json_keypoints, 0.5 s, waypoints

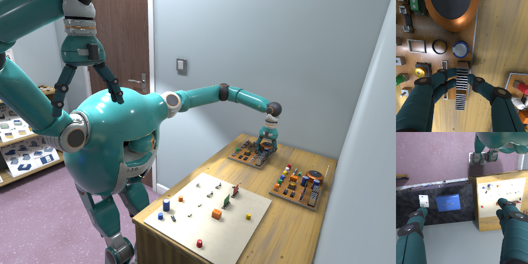R 330 -291 448, 0 0 -100, 0 100 0, 126, tips 0 -75 146, 12 74 147, -12 74 147. L 483 512 53, -3 0 -100, 100 8 -3, 15, tips 0 16 145, 12 -15 147, -12 -16 146. Base. Camera 850 -575 624, -54 74 -40, 79 61 5
{"right": {"points": [329.8, -290.5, 568.1, 329.8, -363.6, 448.1, 330.0, -217.5, 448.1], "thumb": [0.0, -74.9, 145.6], "index": [11.5, 73.6, 146.7], "middle": [-11.5, 73.6, 146.7]}, "left": {"points": [486.5, 511.8, 173.4, 500.4, 513.4, 53.0, 465.6, 510.4, 54.0], "thumb": [0.0, 16.5, 145.4], "index": [11.5, -15.4, 146.7], "middle": [-11.5, -15.7, 146.5]}, "base": [0.0, 0.0, 0.000]}

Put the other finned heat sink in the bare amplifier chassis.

{"left": {"points": [486.5, 511.8, 168.9, 501.1, 513.4, 48.4, 465.3, 510.3, 49.4], "thumb": [0.0, 18.6, 145.5], "index": [11.5, -17.4, 146.7], "middle": [-11.5, -17.7, 146.4]}}
